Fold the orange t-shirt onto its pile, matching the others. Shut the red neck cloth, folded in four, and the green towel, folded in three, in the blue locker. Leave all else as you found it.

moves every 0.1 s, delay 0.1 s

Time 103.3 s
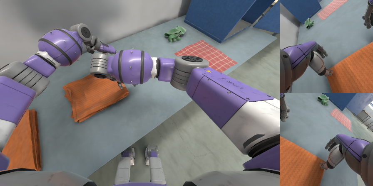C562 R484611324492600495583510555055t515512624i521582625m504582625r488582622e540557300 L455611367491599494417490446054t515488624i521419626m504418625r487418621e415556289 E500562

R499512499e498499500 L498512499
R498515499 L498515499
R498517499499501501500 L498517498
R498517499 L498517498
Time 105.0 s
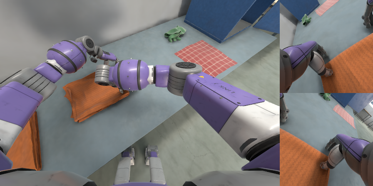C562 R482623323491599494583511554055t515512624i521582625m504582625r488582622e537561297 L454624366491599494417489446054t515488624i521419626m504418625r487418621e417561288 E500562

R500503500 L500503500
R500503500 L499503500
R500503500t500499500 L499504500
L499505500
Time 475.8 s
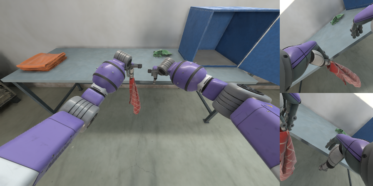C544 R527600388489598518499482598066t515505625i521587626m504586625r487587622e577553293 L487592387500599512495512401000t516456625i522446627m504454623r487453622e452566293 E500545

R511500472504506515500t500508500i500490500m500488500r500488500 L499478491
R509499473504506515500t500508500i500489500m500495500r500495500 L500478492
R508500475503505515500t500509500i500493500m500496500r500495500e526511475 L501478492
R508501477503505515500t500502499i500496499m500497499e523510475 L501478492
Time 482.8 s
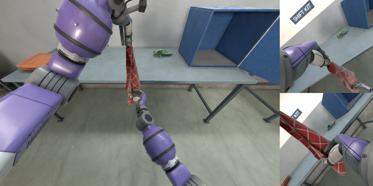C544 R489605357427512567568500574022t515528624i521566625m504565625r487565622e544604243 L489534367501598521495521402000t516456625i522446627m504454623r487453622e442542300 E500545

R500500500t501514497i500493498m500496499r500495500
Rt501500500i500499500m500499500r500500499
Rt501508498i500494499m500497499r500497500
Rt501506498i500495499m500497499r500497500
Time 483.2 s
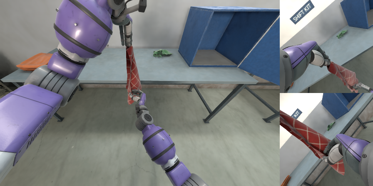C544 R489605357427512567568500574009t515536623i521560624m504561625r487560622e544604243 L489534367501598521495521402000t516456625i522446627m504454623r487453622e442542300 E500545

Rt499497501i500502500m500501500r500502500
Rt499493502i500505501m500502501
hold
hold
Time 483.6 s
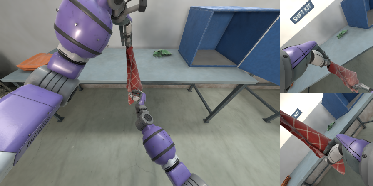C544 R489605357427512567568500574011t515534623i521560624m504561625r487561621e544604243 L489534367501598521495521402000t516456625i522446627m504454623r487453622e442542300 E500545

hold
hold
hold
hold
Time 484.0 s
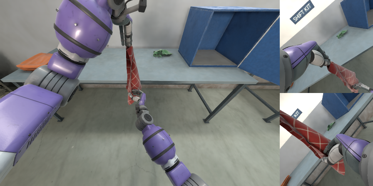C544 R489605357427512567568500574016t515531624i521562625m504562625r487563621e544604243 L489534367501598521495521402000t516456625i522446627m504454623r487453622e442542300 E500545

hold
R500500500500502500500
R499500500500506500500e490499498
R497500499500509500500e487499498
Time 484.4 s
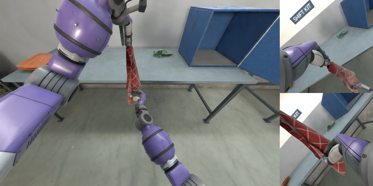C544 R489605357428512569569500572016t515531624i521562625m504562625r487563621e543604243 L489534367501598521495521402000t516456625i522446627m504454623r487453622e442542300 E500545

R496501499500512500500e485498500
R496501499500513500500e486497504
R496499500500513500500e488496507
R497500499500513500500e488495509
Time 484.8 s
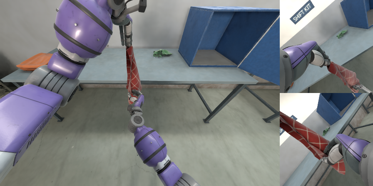C544 R488605357442512580581500559016t515531624i521562625m504562625r487563621e538604243 L489534367501598521495521402000t516456625i522446627m504454623r487453622e442542300 E500545

R496500499500513500500e488494511
R496500499500513500500e487493513
R496500500500512500500e487493513
R496500500500510500500e489493512
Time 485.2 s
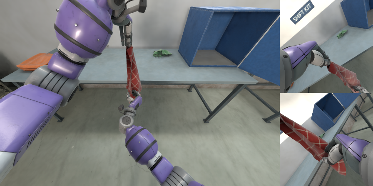C544 R487605357458512590591500542016t515531624i521562625m504562625r487563621e533601247 L489534367501598521495521402000t516456625i522446627m504454623r487453622e442542300 E500545

R498500500499507500500e492495509
R499499500499504500500
hold
hold
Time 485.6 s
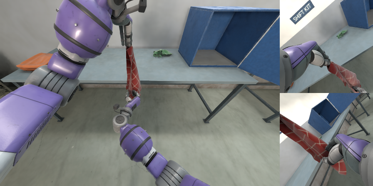C544 R486605357467512594594500533016t515531624i521562625m504562625r487563621e529599251 L489534367501598521495521402000t516456625i522446627m504454623r487453622e442542300 E500545

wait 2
R501500501t500503500i500498500m500497500r500498500
R502500502t500505500i500496500m500495500r500495500e505500505
Rm500495500e506500505
R501500501t500504500i500496500m500495500r500495500
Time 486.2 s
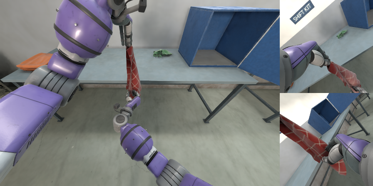C544 R487605358467512593594500534010t515534624i521560625m504559625r487560621e530599252 L489534367501598521495521402000t516456625i522446627m504454623r487453622e442542300 E500545

Rt500504500i500496500m500495500r500495500
Rt500504500i500496500m500495500r500495500
Rt500504500i500495500m500495500r500495500
Rt500504500i500495500m500495500r500495500
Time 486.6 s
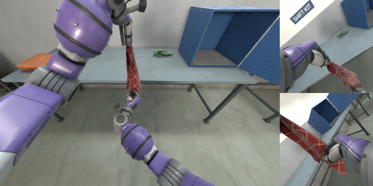C544 R487605358467512593594500534001t515539624i521555625m504553626r487554622e530599253 L489534367501598521495521402000t516456625i522446627m504454623r487453622e442542300 E500545

Rt500504500i500495500m500495500r500495500
Rt500505500i500494499m500495499r500495500
Rt500507499i500494498m500496499
Rt500505499i500497499m500498499
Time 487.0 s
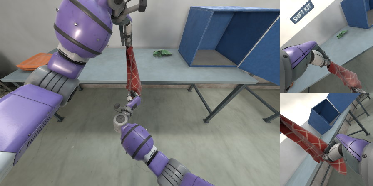C544 R487605358467512593594500534000t515539626i521552626m504549626r487548622e530599253 L489534367501598521495521402000t516456625i522446627m504454623r487453622e442542300 E500545

Rt501520492i498488495m501493496
Rt504535481i497478490m501488493
Rt506545472i497472485m502485491
hold
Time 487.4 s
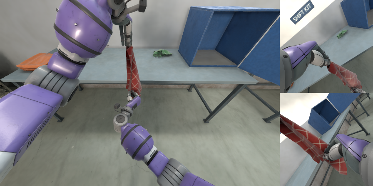C544 R487605358467512593594500534000t516541625i521551626m506549626r487547622e530599253 L489534367501598521495521402000t516456625i522446627m504454623r487453622e442542300 E500545

Rt505543473
hold
Ri497472485
hold
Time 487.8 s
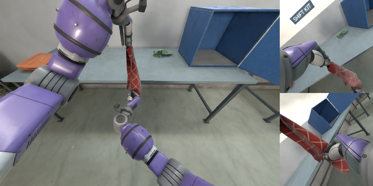C544 R487605358467512593594500534000t516544624i521552626m504544624r487547622e530599252 L489534367501598521495521402000t516456625i522446627m504454623r487453622e442542300 E500545

hold
hold
hold
hold
hold
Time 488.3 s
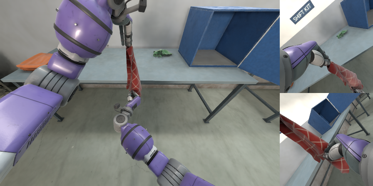C544 R487605358467512593594500534000t516545624i521552626m504544624r487547622e530599252 L489534367501598521495521402000t516456625i522446627m504454623r487453622e442542300 E500545

hold
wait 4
R506498496499498497500e512503498
R513497492497496495500e526506498 L500501501
R520497488495494492500e540508498 L500503501500500499500
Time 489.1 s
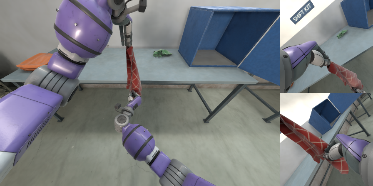C544 R489604357465514593593498536000t516545624i521552626m504544624r487547622e532600252 L489534367501598521495521402000t516456625i522446627m504454623r487453622e442542300 E500545

R524496487493492490500e545507496 L499506500
R526496488492491489500e543505493 L498507499
R524497490492491489500e538502493 L498508499499499500500
R524499492492491489500t506539475e535500495 L497511499
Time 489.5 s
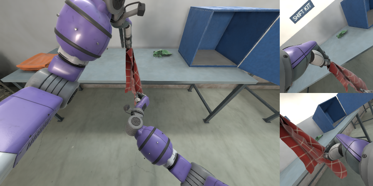C544 R499604351458530586588489547000t515546623i521553626m504544624r487547622e550602250 L488537367502598521495521402000t516456625i522446627m504454623r487453622e441544299 E500545

R523500495493491489500 L495513498498499500500
R522503497493491489500 L494515497498498500500
R523504498492492489500e529495498 L493517497498498500500
R522504499492492489500e529493500 L492520496
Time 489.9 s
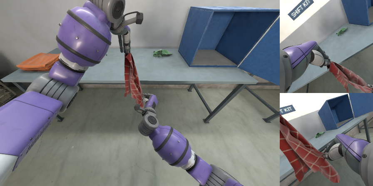C544 R508605349453546575578481560000t516547623i522554627m504545624r487547622e565602249 L486543366501598518497518402000t516456625i522446627m504454623r487453622e439547298 E500545

R521504499492491489500e531489504 L491521496498499500500
R520504499492491489500e532486506 L490522495498498500500
R520504500492491489500 L490523495498498500500
R516503500492491490500 L490523494498498500500
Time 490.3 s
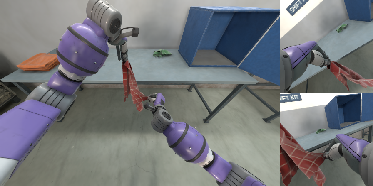C544 R518607348454562563566477572000t516547623i522554627m504545624r487547622e578597250 L482552364501599516500516401000t516456625i522446627m504454623r487453622e436554295 E500545

R516501500492492489500 L489522494498498500500
R515499500492492489500 L490522494498499500500
R514497500492491489500 L490523493497499500500
R513496499492491489500 L490524491497498500500
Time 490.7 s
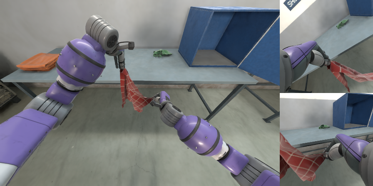C544 R525608347458576549552476582000t516548623i522554627m504545624r487547622e588590254 L477562361500599513502513401000t516456625i522446627m504454623r487453622e431560292 E500545

R512495499492491489500 L489525490497498500500e486513488
R511494500492491489500 L488526489497498500500
R510494501492491489500 L489526489497499500500
R510494501492491489500 L490526489497499500500
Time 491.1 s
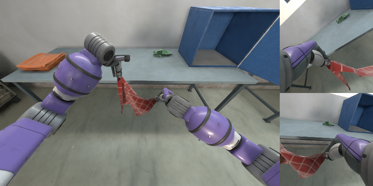C544 R530606346466587534537479591000t516548623i522555627m504544624r487547622e595582259 L473573357500600509504509400000t516456625i522446627m504454623r487453622e426566287 E500545

R508494501492491488500e508481516 L491527489497498500500
R505495502492491489500e504482516 L493526491498498500500
R504495503492491489500e501485516 L493526492498499500500
R504495504492491489500e499486516 L494526492497499500500
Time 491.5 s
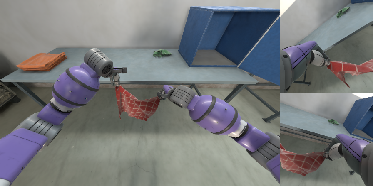C544 R533604346478595519521485597000t516549622i522555627m504544624r487547622e598575266 L469585352500600505506505400000t516456625i522446627m504454623r487453622e422572280 E500545

R503496503492491489500 L495526492497498500500
R502494503493492489500 L496526493498498500500
R501496503493492489500 L497526494498498500500
R501497502493493491500 L497521495
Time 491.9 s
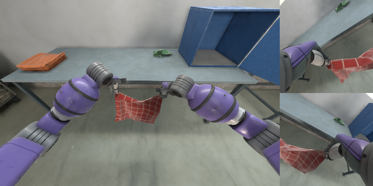C544 R535602347492599507506494600000t516549622i522555627m504544624r487547622e597569272 L467596349500600501509501400000t516456625i522446627m504454623r487453622e420577275 E500545

R501497501495495494500 L498516496499499500500
R500499501498497497500 L500508498
hold
R499500500
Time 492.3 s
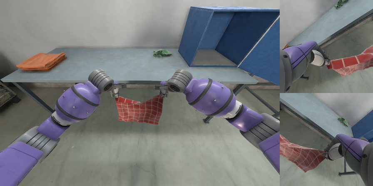C544 R536602348500600501499499600000t516549622i522555627m504544624r487547622e595566276 L466601347500600500510500400000t516456625i522446627m504454623r487453622e419580272 E500545

hold
hold
hold
hold
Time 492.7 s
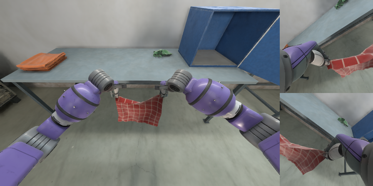C544 R535601348500600501499499600000t516549622i522555627m504544624r487547622e595566276 L467601347500600500510500400000t516456625i522446627m504454623r487453622e419580272 E500545

hold
hold
hold
hold
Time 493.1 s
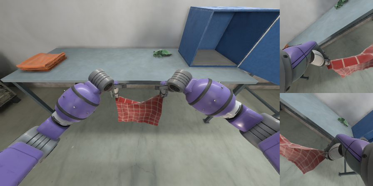C544 R535601348500600501499499600000t516549622i522555627m504544624r487547622e595566276 L467601347500600500510500400000t516456625i522446627m504454623r487453622e419580272 E500545

hold
hold
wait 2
R503501504499500499500 L497501504500503500500
R505502508 L494502507500505500500
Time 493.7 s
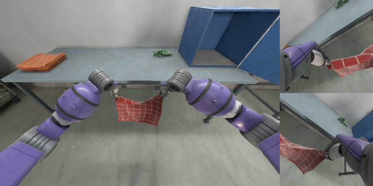C544 R535601348500600501499499600000t516549622i522555627m504544624r487547622e595566276 L467601347500600500510500400000t516456625i522446627m504454623r487453622e419580272 E500545

R505503509 L493503509500506500500
R505503508 L494502509500506500500
R504501505 L497501505
R502500502500501500500
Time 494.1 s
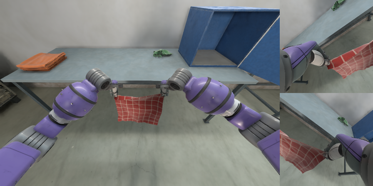C544 R538603351500600500499500600000t516549622i522555627m504544624r487547622e594566277 L464602351500600500501500400000t516456625i522446627m504454623r487453622e418578272 E500545

hold
R500500500500500500500
hold
hold
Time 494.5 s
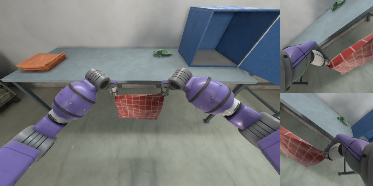C544 R538603351500600500500500600000t516549622i522555627m504544624r487547622e594566277 L464603351500600500501500400000t516456625i522446627m504454623r487453622e417578272 E500545

hold
hold
B502500500
B508500500
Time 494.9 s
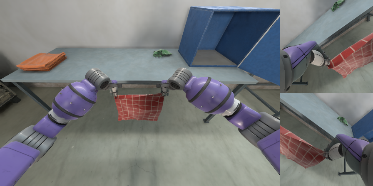C544 R538603351500600500500500600000t516549622i522555627m504544624r487547622e594566277 L464603351500600500501500400000t516456625i522446627m504454623r487453622e417578272 E500545

B517500500
B527500500
B537500500
B546500500
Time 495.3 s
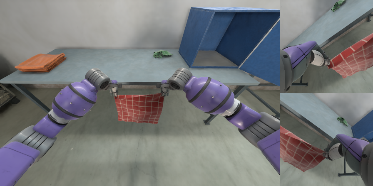C544 R538602352500600500500500600000t516549622i522555627m504544624r487547622e594566278 L464602351500600500501500400000t516456625i522446627m504454623r487453622e417578272 E500545

B551500501
B557500501
B562500500
B565500500
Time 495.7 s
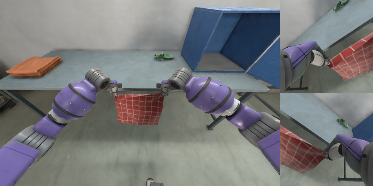C544 R538603352500600500500500600000t516549622i522555627m504544624r487547622e594566277 L464602351500600500501500400000t516456625i522446627m504454623r487453622e417578272 E500545

L500500501 B569500501
B569500501
B568500500
B565499500
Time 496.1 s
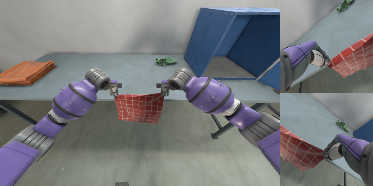C545 R538603351500600500500500600000t516549622i522555627m504544624r487547622e594566277 L464603351500600500501500400000t516456625i522446627m504454623r487453622e417578272 E500545

B562499500
B558500501
B552500501
B546500500
